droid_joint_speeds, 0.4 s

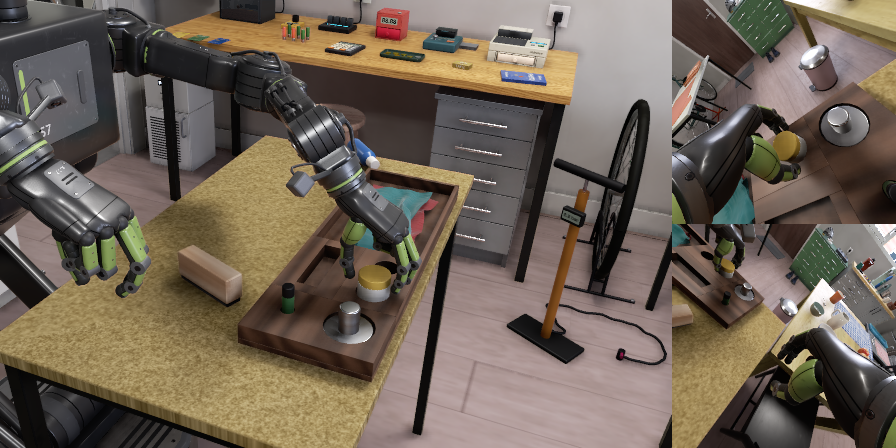R joints 99 81 -78 121 -98 75 -147, 430 -326 176, 0 0 -100, 99 16 0, 35, tips 15 22 124, 24 72 125, 7 72 125, -10 40 66, -21 39 60. L joints 84 2 -81 56 50 -73 57, 652 -28 60, -1 1 -100, -100 -1 1, 56, tips 15 -11 124, 24 -83 125, 7 -82 125, -10 -40 62, -22 -39 56. Torso joints 290. Base. Camera 846 -784 574, -28 83 -48, 94 35 5

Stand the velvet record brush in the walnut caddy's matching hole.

[0.00, 0.00, 0.00, 0.00, 0.00, 0.00, 0.00, 0.62, 0.000, 0.000, 0.000, 0.000, 0.000, 0.000, 0.000, 0.000, 0.000, 0.000, 0.000, 0.000, 0.000, 0.000, 0.000, 0.01, -0.01, 0.01, -0.01, 0.01, -0.01, -0.01, 0.42, 0.000, 0.000, 0.000, 0.000, 0.000, 0.000, 0.000, 0.000, 0.000, 0.000, 0.002, 0.008, -0.001, 0.000, 0.003, 0.000, 0.000, 0.000, 0.000]
